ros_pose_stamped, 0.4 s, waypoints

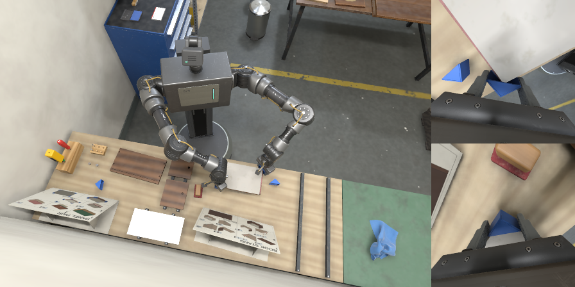R 556 42 57, 0 0 -100, -89 -45 0, 60. L 498 328 56, 0 -1 -100, -91 -42 0, 60. Base. Camera 913 -45 1518, -39 7 -92, 15 99 1
right_pose: {position: {x: 0.5562, y: 0.0421, z: 0.0567}, orientation: {x: 0.851, y: -0.525, z: 0.000, w: 0.000}}
right_gripper: {position: 0.0599}
left_pose: {position: {x: 0.4983, y: 0.3284, z: 0.0557}, orientation: {x: 0.843, y: -0.538, z: 0.002, w: 0.002}}
left_gripper: {position: 0.0598}
base: {forward: 0.0000, left: 0.0000, turn_left: 0.000}

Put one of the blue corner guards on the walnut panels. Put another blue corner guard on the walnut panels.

right_pose: {position: {x: 0.5501, y: 0.0571, z: 0.0564}, orientation: {x: 0.851, y: -0.524, z: 0.000, w: 0.000}}
right_gripper: {position: 0.0527}
left_pose: {position: {x: 0.5044, y: 0.3138, z: 0.0555}, orientation: {x: 0.843, y: -0.538, z: 0.002, w: 0.002}}
left_gripper: {position: 0.0529}
base: {forward: 0.0001, left: 0.0000, turn_left: 0.000}
